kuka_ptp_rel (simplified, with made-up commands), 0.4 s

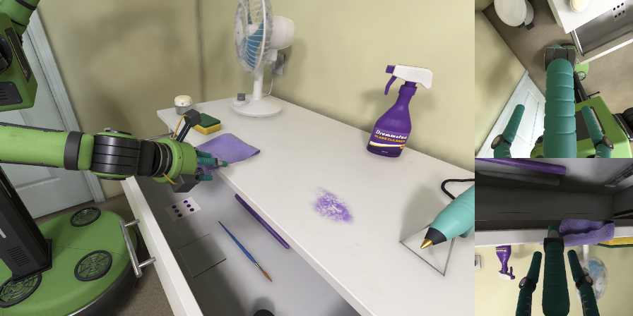R joints 100 106 -117 89 148 -31 77, 450 -561 217, 84 22 -50, -47 77 -43, 48. L joints 138 -10 -109 33 140 -115 47, 452 -30 561, 0 0 -100, 0 -100 0, 102. Torso joints 595. Camera 240 -963 515, 49 70 -52, 83 -56 3

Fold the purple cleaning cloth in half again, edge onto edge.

R: PTP_REL {A1 -0.12, A2 -0.12, A3 0.33, A4 -0.44, A5 0.09, A6 -0.84, A7 0.07}
R: GRIP(34.0)
L: PTP_REL {A1 -0.15, A2 -0.13, A3 -0.06, A4 -0.34, A5 -0.08, A6 -0.09, A7 -0.18}
